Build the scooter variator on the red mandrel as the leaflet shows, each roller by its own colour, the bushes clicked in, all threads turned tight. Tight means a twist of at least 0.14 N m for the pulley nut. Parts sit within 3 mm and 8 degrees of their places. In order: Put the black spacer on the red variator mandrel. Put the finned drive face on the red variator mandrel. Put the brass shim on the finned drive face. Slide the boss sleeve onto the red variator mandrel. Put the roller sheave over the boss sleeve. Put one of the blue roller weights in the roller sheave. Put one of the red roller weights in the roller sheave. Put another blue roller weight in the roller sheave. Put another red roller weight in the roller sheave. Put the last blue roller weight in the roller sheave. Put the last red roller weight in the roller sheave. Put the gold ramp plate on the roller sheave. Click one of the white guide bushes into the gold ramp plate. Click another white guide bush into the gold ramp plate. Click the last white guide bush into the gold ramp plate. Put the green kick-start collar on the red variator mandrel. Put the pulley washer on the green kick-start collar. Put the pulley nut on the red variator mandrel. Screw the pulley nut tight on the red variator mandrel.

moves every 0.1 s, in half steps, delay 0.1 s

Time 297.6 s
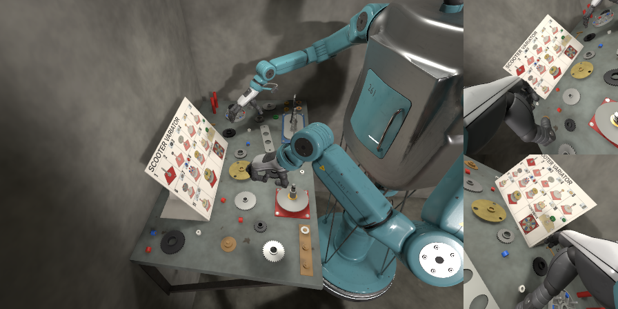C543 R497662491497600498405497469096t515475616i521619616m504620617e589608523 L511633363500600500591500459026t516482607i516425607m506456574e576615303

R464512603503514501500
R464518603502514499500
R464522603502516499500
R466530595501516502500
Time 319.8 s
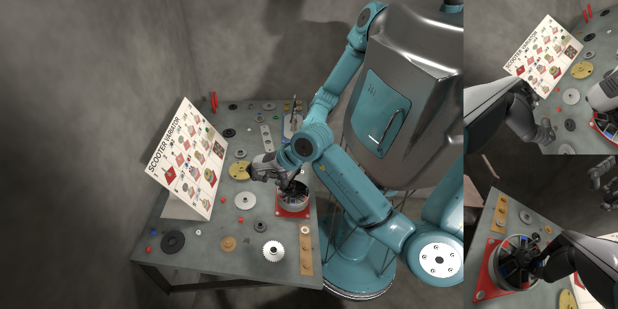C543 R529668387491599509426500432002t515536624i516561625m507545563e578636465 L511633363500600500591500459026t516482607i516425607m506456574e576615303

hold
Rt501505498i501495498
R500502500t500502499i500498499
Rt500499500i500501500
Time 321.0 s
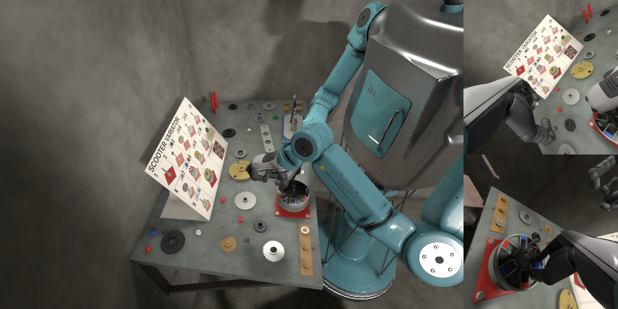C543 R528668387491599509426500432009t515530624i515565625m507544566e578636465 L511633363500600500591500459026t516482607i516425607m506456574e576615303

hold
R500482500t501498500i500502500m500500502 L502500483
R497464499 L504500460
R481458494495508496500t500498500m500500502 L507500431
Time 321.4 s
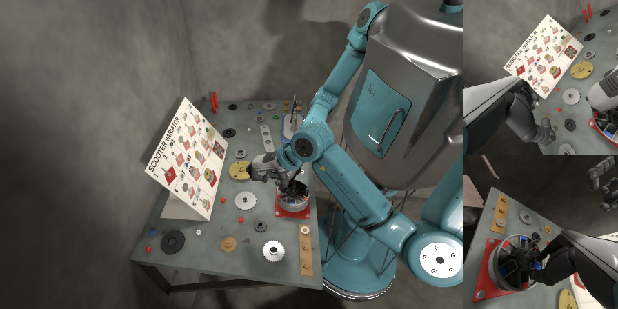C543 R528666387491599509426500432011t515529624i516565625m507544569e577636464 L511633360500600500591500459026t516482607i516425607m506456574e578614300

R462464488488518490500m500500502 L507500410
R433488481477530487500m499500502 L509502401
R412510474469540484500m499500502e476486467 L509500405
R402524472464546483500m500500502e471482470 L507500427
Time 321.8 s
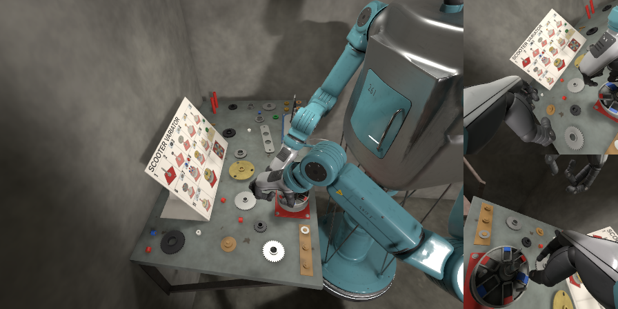C543 R518661384499600499417498445013t515527624i516567625m506543571e572633458 L513633342500600500591500459026t516482607i516425607m506456574e589610288

R399524472461548486500m500500502e477484465 L504500451
R402528472460548492500m500500502e480484466 L501500477
R405534471461546495500e470478473 L500500491
R420546477467538497500e467476481
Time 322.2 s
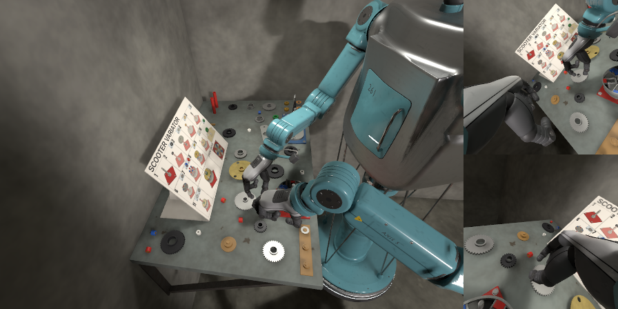C543 R498666376504596471403496477013t515527624i516567625m506543573e566629451 L514633333500600500591500459026t516482607i516425607m506456574e592608285

R442556483475528500500e474478484 L500500500
R469550492485518501500e480484492
R487538498e487490500
R496522502e495496503
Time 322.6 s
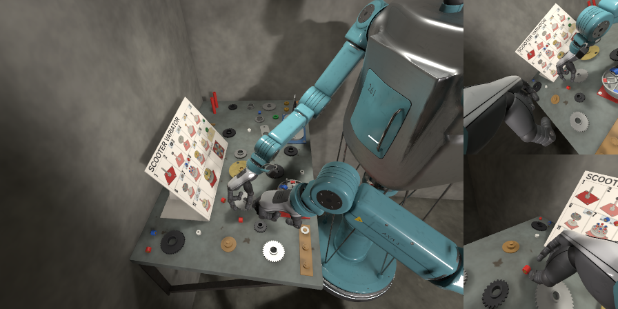C543 R487676372498590456400496495013t515527624i516567625m506543574e562625449 L514633333500600500591500459026t516482607i516425607m506456574e592608285

Re499498503
hold
hold
hold
R499508494
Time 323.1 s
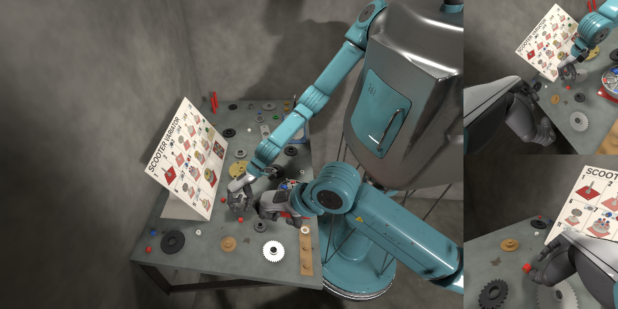C543 R487677373498590456400495495013t515527624i516567625m506543574e561625449 L514633333500600500591500459026t516482607i516425607m506456574e592608285

R498518488e493490486
R498522483e491488482
R499522485e492488481
R500522487e495488482
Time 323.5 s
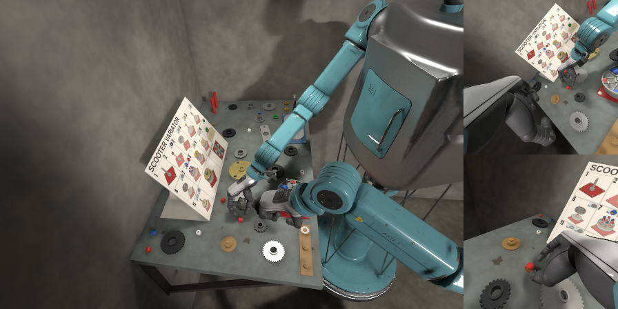C543 R487681370498590456400495495013t515527624i516567625m506543574e560623445 L514633333500600500591500459026t516482607i516425607m506456574e592608285

R500518491e495490487
R500510496e496494493
hold
hold
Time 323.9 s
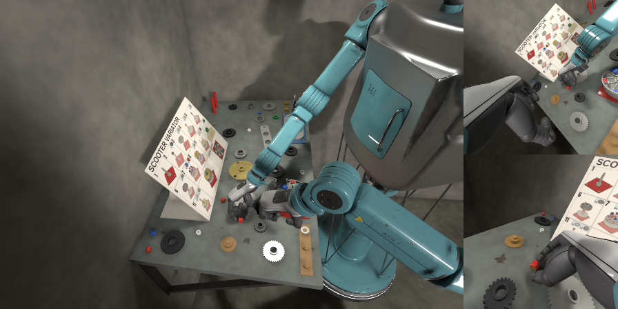C543 R487684369498590456400495495013t515527624i516567625m506543574e559622443 L514633333500600500591500459026t516482607i516425607m506456574e592608285

hold
Rt500505500i500496500
hold
hold
Rt500504500i500496500
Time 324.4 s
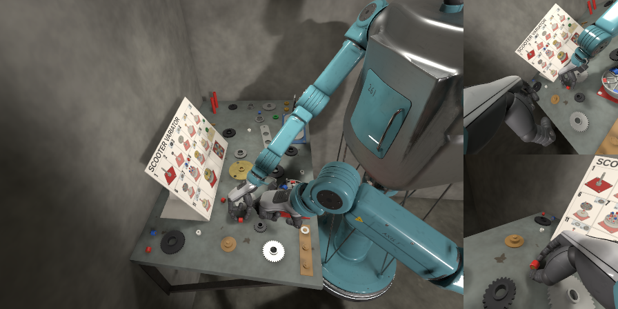C543 R487684369498590456400495495007t515531624i516564625m506543574e559622443 L514633333500600500591500459026t516482607i516425607m506456574e592608285

Rt500504500i500496500
Rt500504500i500496500
Rt500500499i500499500
Rt500504499i500496499m500500499
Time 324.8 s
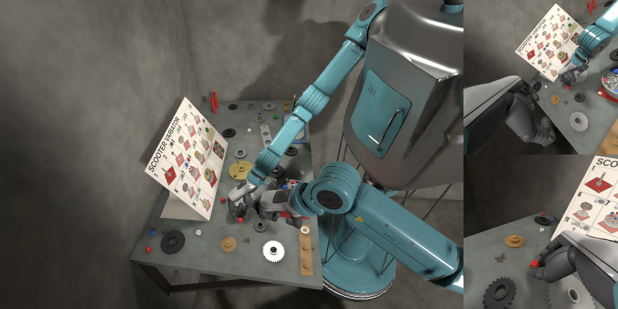C543 R487684369498590456400495495003t515534625i516561626m506543574e559622443 L514633333500600500591500459026t516482607i516425607m506456574e592608285

Rt501507498i501493498m500500497
hold
Rt500508498i501492498m500500497
Rm500500497
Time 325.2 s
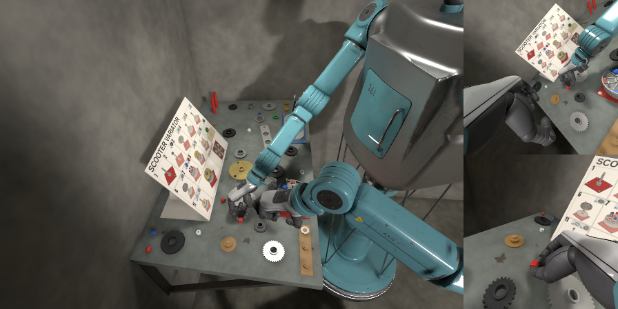C543 R487684369498590456400495495002t515535624i516560625m506543571e559622443 L514633333500600500591500459026t516482607i516425607m506456574e592608285

Rt501508498m500500497
Rm500500497
hold
R500492500m500500497
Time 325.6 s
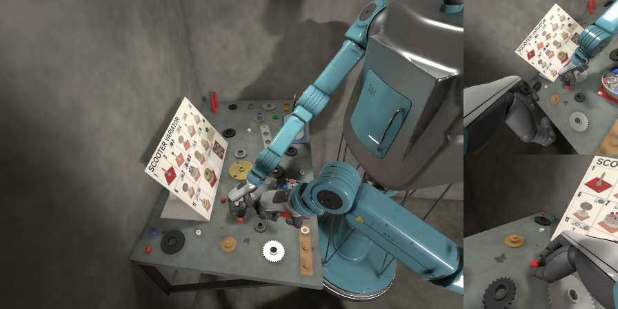C543 R487684369498590456400495495001t515535624i516560626m506544567e559622443 L514633333500600500591500459026t516482607i516425607m506456574e592608285

R499480498e490496516
R499462498m500500497e481490528 Le500494496
R499442498e474484536
R506422495500494500500e474482536
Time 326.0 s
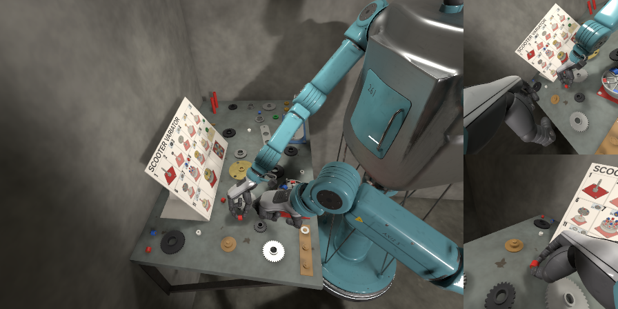C543 R487677368497590456400495495002t515535624i516560626m506544564e555620448 L514633333500600500591500459026t516482607i516425607m506456574e592607284

R517406484503488501500t501507498m500501498e475478529
R530408471506480499500e474474516
R543424457509472500500
R553452450512464501500
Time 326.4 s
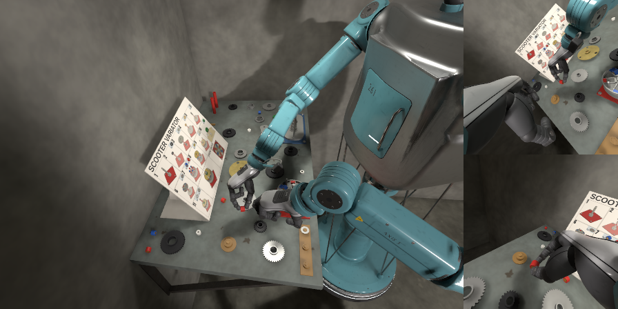C543 R493659363503592460402495482002t515535624i516560626m506545563e550615452 L514633333500600500591500459026t516482607i516425607m506456574e592607284

R557476450512462501500
R560492459512462501500
R562498472512462501500
R565500491511462503500
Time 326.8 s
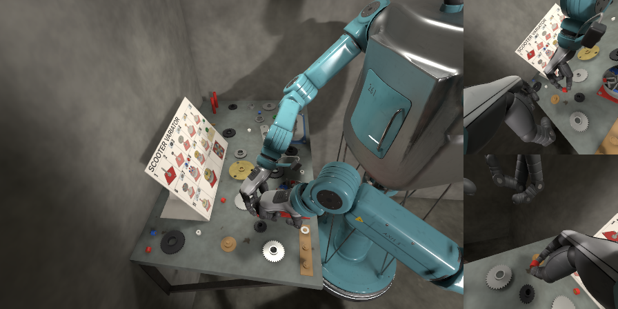C543 R506656355512595470411497455002t515535624i516560626m506545562e549613449 L514633333500600500591500459026t516482607i516425607m506456574e592607284

R567498508511462503500
R570500526511462503500e489496544
R573500545510462506500
R576502559510462506500
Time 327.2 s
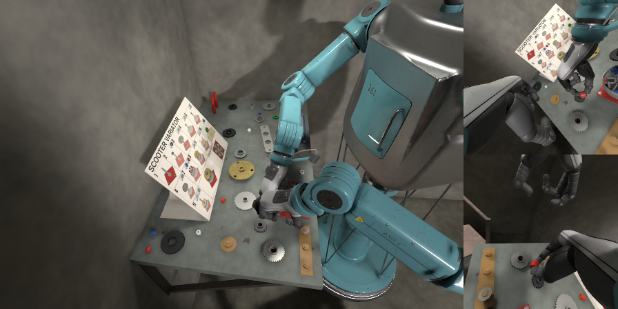C543 R521656360514597481426498432002t515535624i516560626m506545562e547612457 L514633333500600500591500459026t516482607i516425607m506456574e592607284

R579504569510460506500
R575510569507464505500e512508570
R567520562507468505500
R548528545506476503500
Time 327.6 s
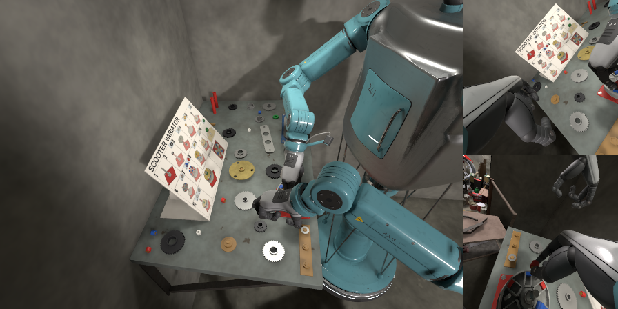C543 R536658374513599491446499416002t515535624i516560626m506545562e549614472 L514633333500600500591500459026t516482607i516425607m506456574e592607284

R525532523
R508530507500496500500
R501528502
R500518500
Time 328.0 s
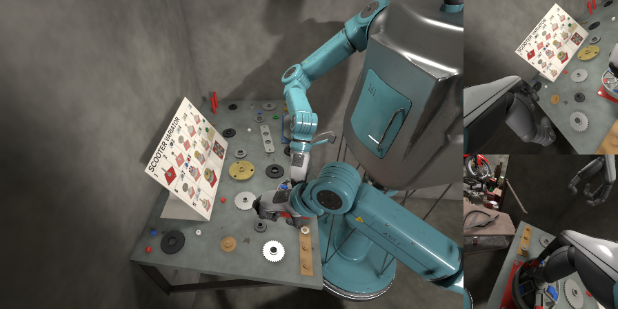C543 R540664377513599493452500413002t515535624i516560626m506545562e551616475 L514633333500600500591500459026t516482607i516425607m506456574e592607284

R500508500
hold
hold
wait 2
R498500501500506500500
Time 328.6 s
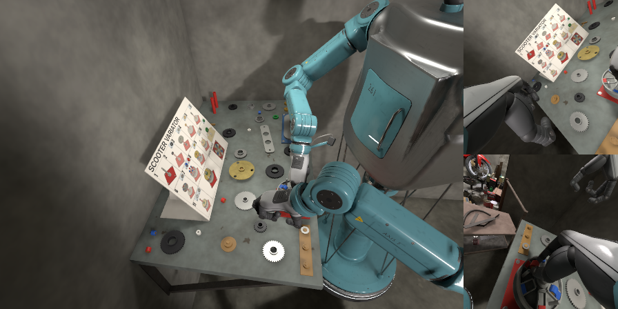C543 R540665377513599493451500413002t515535624i516560626m506545562e552616475 L514633333500600500591500459026t516482607i516425607m506456574e592607284

R498500501498512501500
R501502502498516501500
R500504504499518503500
R501506502499514503500
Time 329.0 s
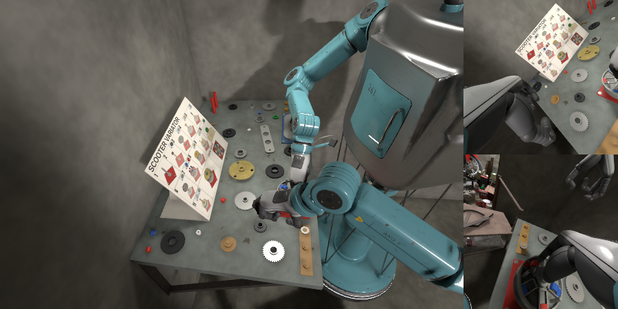C543 R540665378511599491443498418002t515535624i516560626m506545562e554619475 L514633333500600500591500459026t516482607i516425607m506456574e592607284

R500508500
R500512500500502500500
R500514500
hold
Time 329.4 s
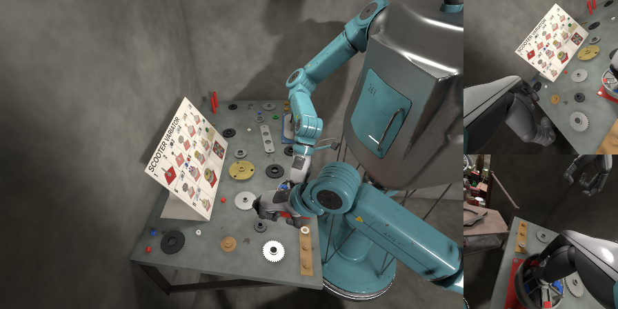C543 R540668378510599490440498420002t515535624i516560626m506545562e556620475 L514633333500600500591500459026t516482607i516425607m506456574e592607284

hold
hold
R500502500t501504499i501496499
Rt499500500i500499500
Rt500499500i500501500
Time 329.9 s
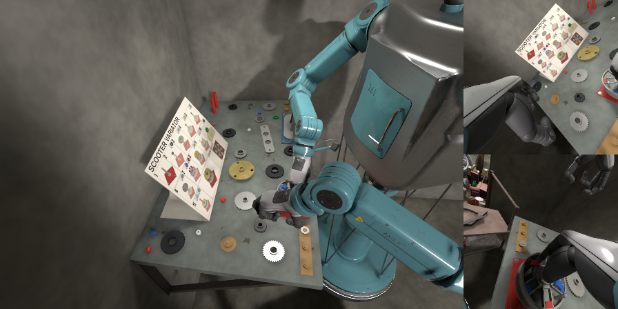C543 R540668378510599490440498420003t515534624i516560626m506545562e556621475 L514633333500600500591500459026t516482607i516425607m506456574e592607284

R500498500t500498500i500502500
Rt501498500i500502500
Rt500497500i499503500
Rt500497500
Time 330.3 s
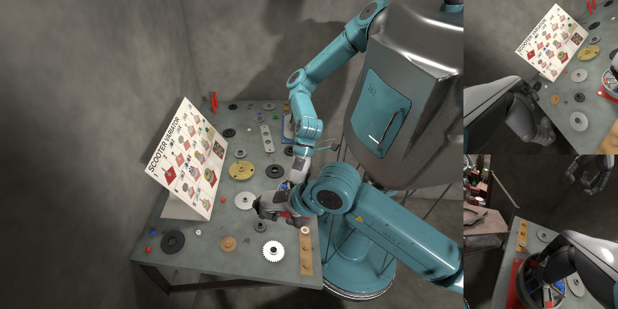C543 R540668378510599490440498420007t515532624i515563626m506545562e556621475 L514633333500600500591500459026t516482607i516425607m506456574e592607284

hold
hold
hold
R500482500t500499500i500501500m500500501
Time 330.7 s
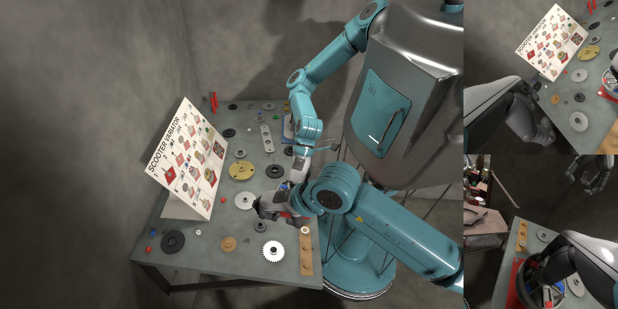C543 R540668378510599490440498420009t514530624i515564626m506545562e556621475 L514633333500600500591500459026t516482607i516425607m506456574e592607284

R499460503500502500500t500498500i500502500m500500502
R494440519501506502500m500499507
R489436540503512505500t501498500m500499504
R480452565507522510500m500499507e495482543
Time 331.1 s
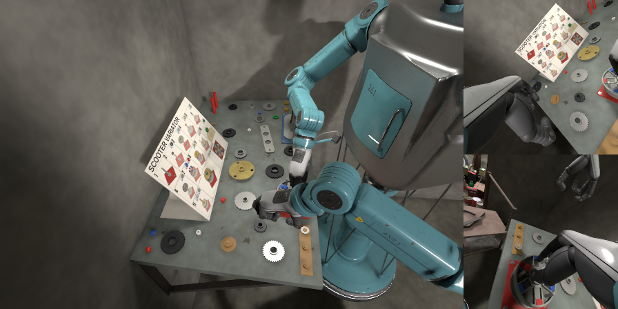C543 R538657382508599490436497423012t515528624i515566626m507544568e554618478 L514633333500600500591500459026t516482607i516425607m506456574e592607284

R475474585511532512500m500500505e506486554
R471490596512536514500m500500505
R472496598514534513500
R472500601515534512500m500500502
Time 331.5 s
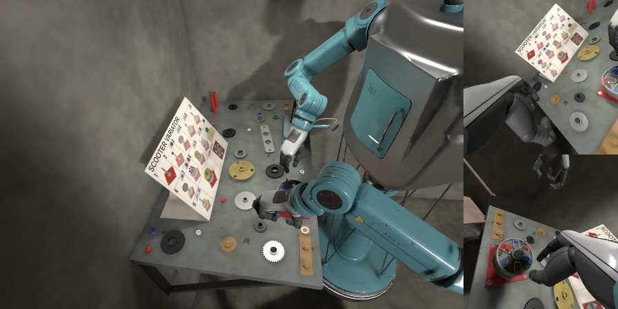C543 R532653401497600498420496440012t515528624i515566626m507543573e557615490 L514633333500600500591500459026t516482607i516425607m506456574e592607284

R472502603515534512500
R474502606515534510500e523482558
R476500610514532509500e524476559
R479500610515528508500e527474560
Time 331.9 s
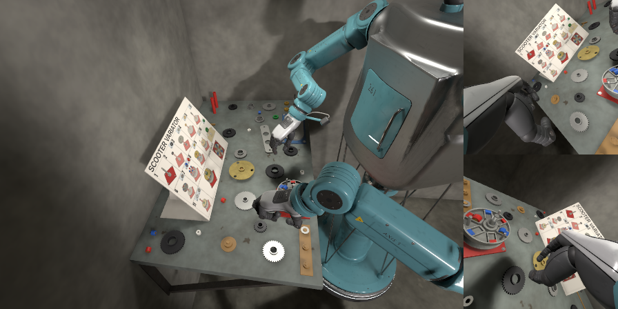C543 R526653424490599509408494460012t515528624i515566626m507543574e562612502 L514633333500600500591500459026t516482607i516425607m506456574e592607284

R482502611514526506500e531472558
R483502610514526506500e532466558
R485502609514526504500e533464555
R486500611514524504500e535460554
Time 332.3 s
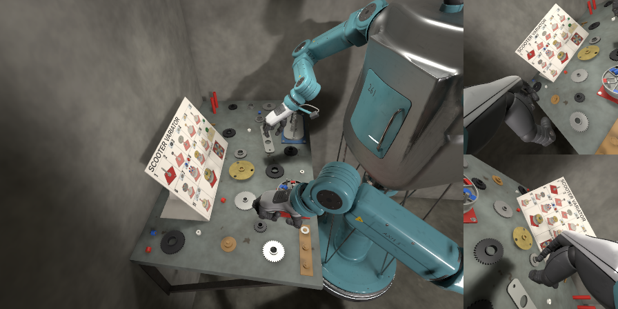C543 R523654448489597521403494478012t515528624i515566626m507543574e569605515 L514633333500600500591500459026t516482607i516425607m506456574e592607284

R486502611513524502500e537458553
R487500613511522503500e538452548
R489500612511522503500e537450544
R491502611513522502500
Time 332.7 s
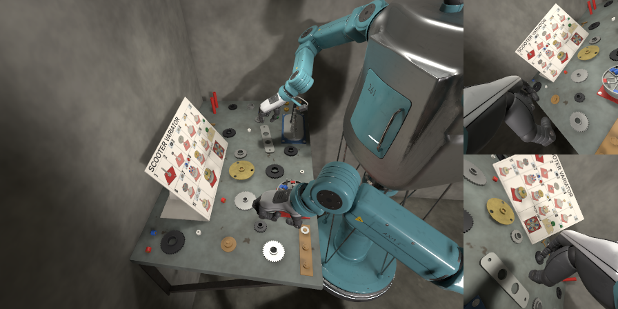C543 R520654472491595531400492494012t515528624i515566626m507543574e577595526 L514633333500600500591500459026t516482607i516425607m506456574e592607284

R491504611512520501500
R489508612512520501500
R491510611512520501500
R491518611512520501500
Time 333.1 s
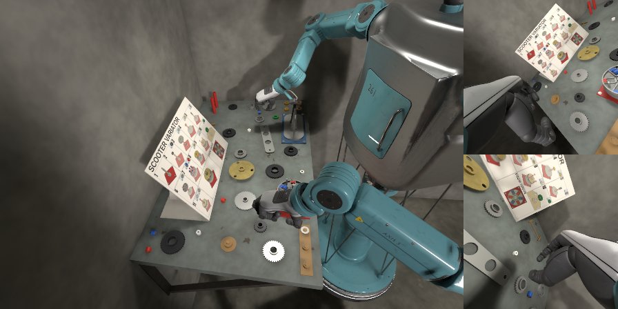C543 R518655496496592540401492508012t515528624i515566626m507543574e584586532 L514633333500600500591500459026t516482607i516425607m506456574e592607284

R490526609510520502500
R490538605509520500500
R492550597509518500500
R494566575509514500500
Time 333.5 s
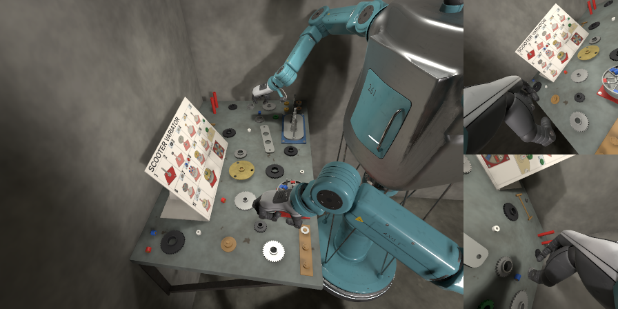C543 R516663519502589546403491522012t515528624i515566626m507543574e587584533 L514633333500600500591500459026t516482607i516425607m506456574e592607284

R496574552506510499500
R498564526
R500544509
R500522500e492510493
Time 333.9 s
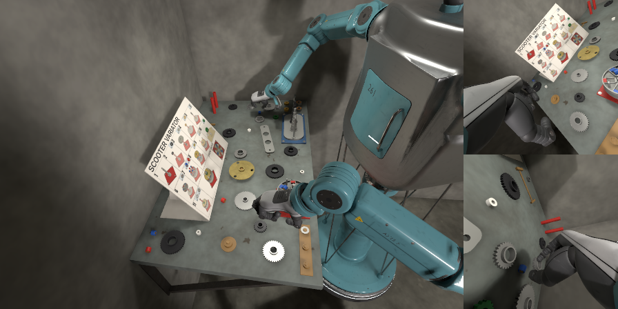C543 R516675526504588548404491526012t515528624i515566626m507543574e585591530 L514633333500600500591500459026t516482607i516425607m506456574e592607284

Re492500497
hold
hold
R500500500
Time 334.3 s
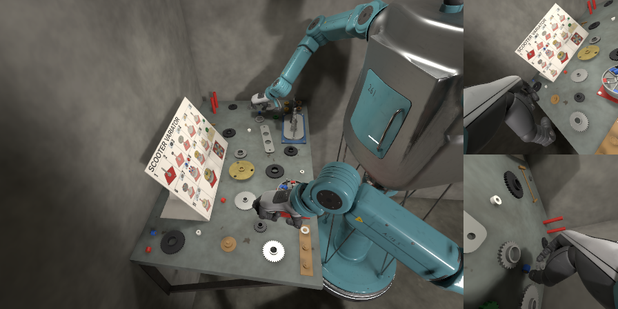C543 R516676526504587548404490526012t515528624i515566626m507543574e584591530 L514633333500600500591500459026t516482607i516425607m506456574e592607284

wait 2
R499510503
R499520507
R501526511
R501526511
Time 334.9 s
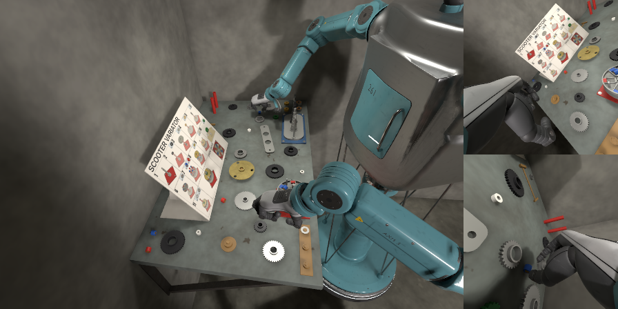C543 R516679527504588548404490526012t515528624i515566626m507543574e584593529 L514633333500600500591500459026t516482607i516425607m506456574e592607284

R501522511
R501518511
hold
hold
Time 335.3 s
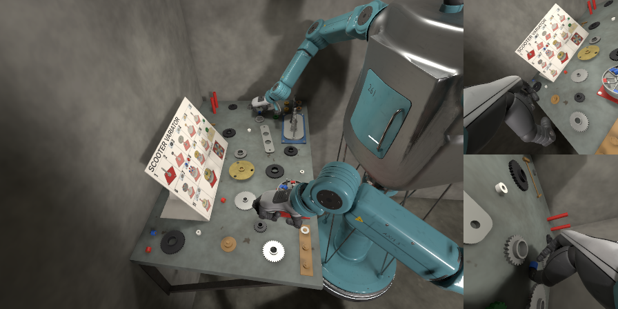C543 R516683529504587548404491526012t515528624i515566626m507543574e584594529 L514633333500600500591500459026t516482607i516425607m506456574e592607284

R500500500
hold
Rt500503500i501495499
Rt500505500i501493499
hold
Rt500504500i500496500
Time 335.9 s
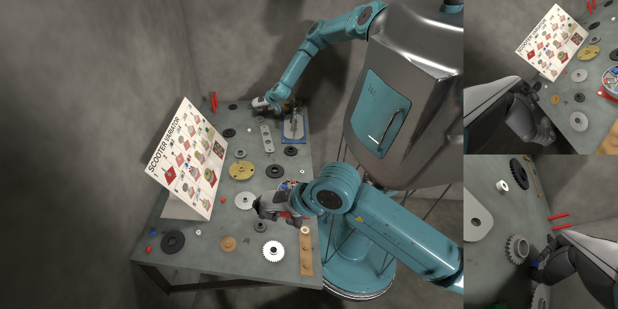C543 R516684529504588548404490525006t515531624i516561625m507543574e584594529 L514633333500600500591500459026t516482607i516425607m506456574e592607284

Rt500504500i500496500
Rt500502500i500498500
Rt500503499i500497499
Rt500507498i501494498m500500497
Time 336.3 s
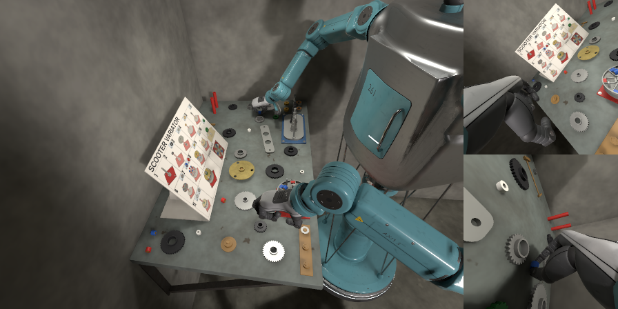C543 R516683529504588548404490525003t515533625i516559626m507543574e584594529 L514633333500600500591500459026t516482607i516425607m506456574e592607284

Ri501493498
Rt500508498i501492498m500500497
Rm500500497
Rm500500497
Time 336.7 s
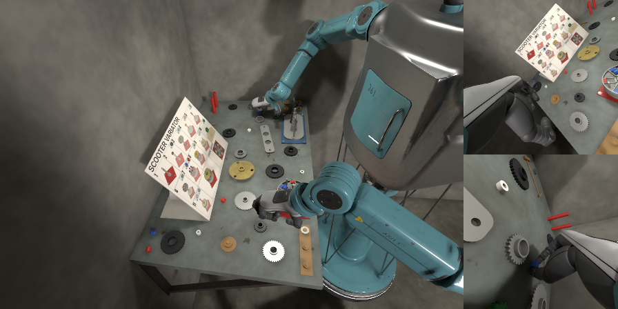C543 R516684529504587548404490525002t515534624i516558625m507543570e584594529 L514633333500600500591500459026t516482607i516425607m506456574e592607284

Rm500500497
R500498500
R500486500m500500497
R499472498
R499456489500498500500
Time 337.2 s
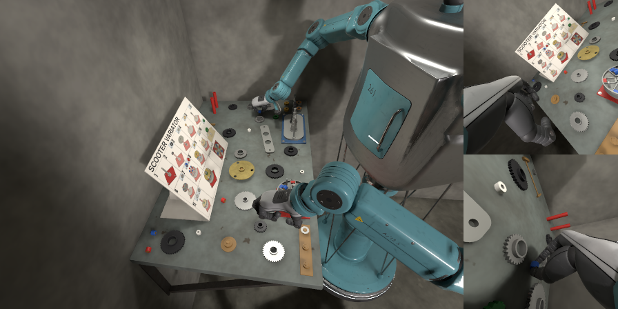C543 R516681529504587548404490525002t515534624i516558626m507544566e584593530 L514633333500600500591500459026t516482607i516425607m506456574e592607284

R503442476498494501500m500500497
R506438447496484500500
R510442416493474499500
R510454395490468498500t501508498m500501499
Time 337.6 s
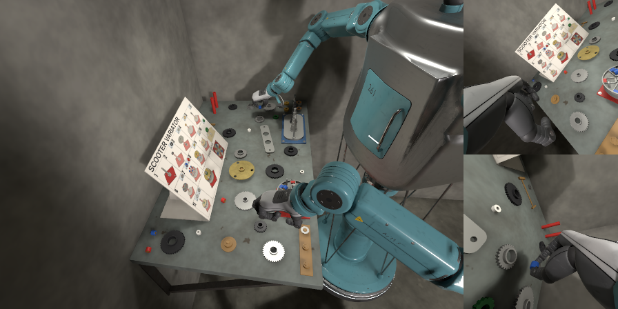C543 R517669518499589546402491515002t515534624i516558626m507544564e587586533 L514633333500600500591500459026t516482607i516425607m506456574e592607284

R511466388488466499500
R512476385490464498500
R513484383490462498500
R512488381489462497500
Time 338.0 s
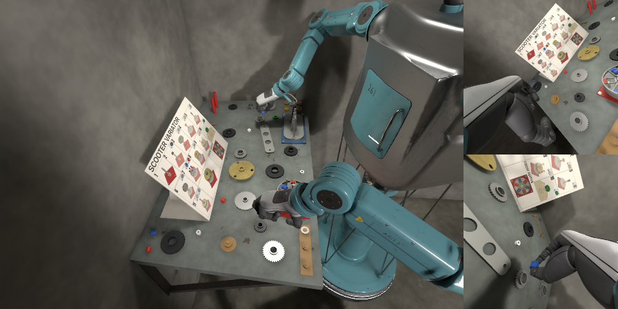C543 R519663494488592538401492489003t515534624i516558626m507545563e586587532 L514633333500600500591500459026t516482607i516425607m506456574e592607284

R512492381488464495500e476524483
R510492382488464495500
R511494383489462497500
R515496382490460494500
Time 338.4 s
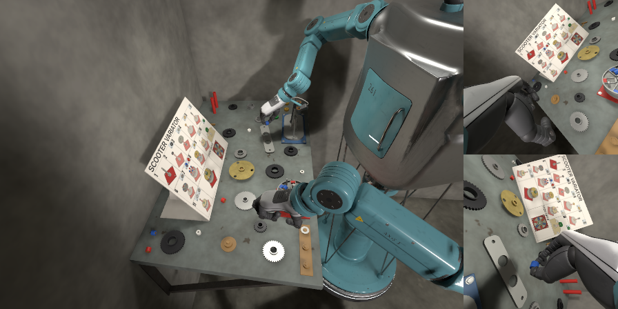C543 R521661468483595527407493464003t515534624i516558626m507545563e581593528 L514633333500600500591500459026t516482607i516425607m506456574e592607284

R515494382489458492500
R516492383489456492500
R517492382491454491500e453526462
R518492384490452489500e445520456
